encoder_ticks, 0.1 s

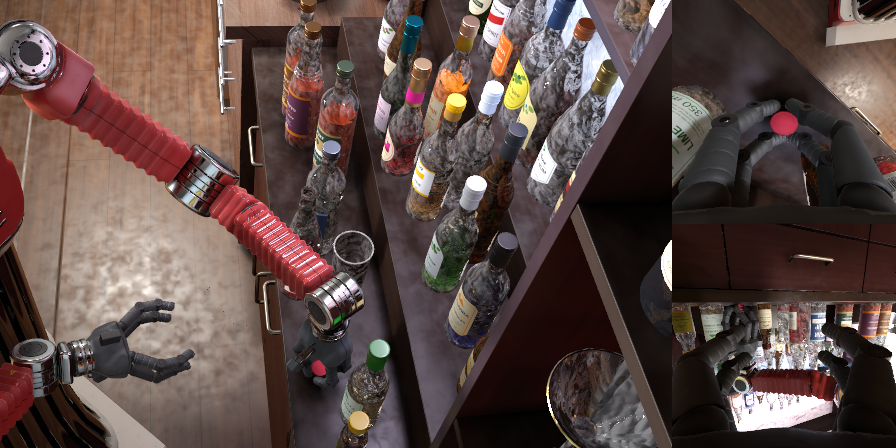R joints 62 9 -125 100 -48 -47 26, 356 203 920, 44 87 -23, -89 46 0, 85, tips 18 -50 147, 18 50 147, -18 50 147, -18 -50 147. L joints 41 27 -28 66 37 -96 4, 579 340 875, 0 0 -100, -99 13 0, 4, tips 21 9 144, 18 -12 145, -18 -1 142, -18 5 143. Torso joints 559. Camera 886 -250 2188, -29 53 -80, 79 60 11
2758,2149,631,3188,1504,1517,2344,85,18,-50,147,18,50,147,-18,50,147,-18,-50,147,2518,2350,1735,2803,2472,952,2097,4,21,9,144,18,-12,145,-18,-1,142,-18,5,143,559

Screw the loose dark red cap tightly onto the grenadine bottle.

2758,2149,631,3188,1503,1517,2345,85,18,-51,147,18,51,147,-18,51,147,-18,-51,147,2517,2349,1739,2814,2470,941,2118,0,18,-2,139,19,9,135,-17,2,141,-17,-6,138,559
